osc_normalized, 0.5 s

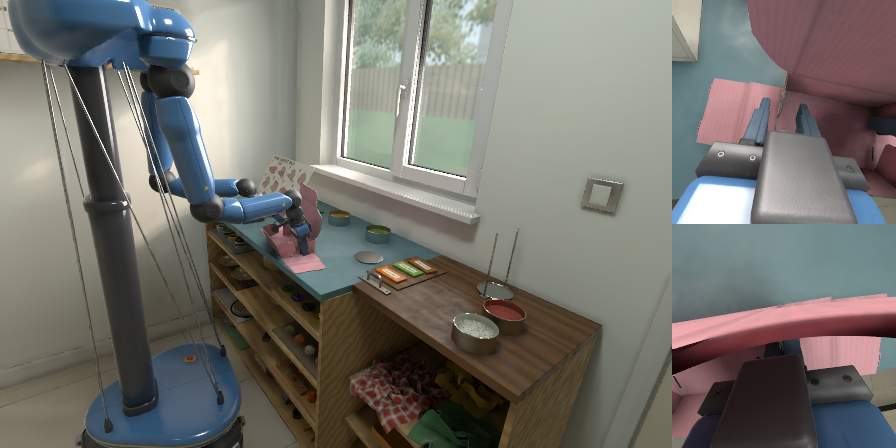R 511 -130 838, 25 -1 -97, -5 -100 0, 7. L 501 79 897, 70 -3 -72, -5 -100 0, 39. Base. Camera -41 -1307 1416, 48 81 -33, 87 -49 5

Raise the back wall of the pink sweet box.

[0.000, 0.000, 0.000, 0.000, 0.000, 0.000, 0.86, 0.013, 0.003, -0.290, 0.004, -0.012, -0.001, 0.38, 0.000, 0.000, 0.000]
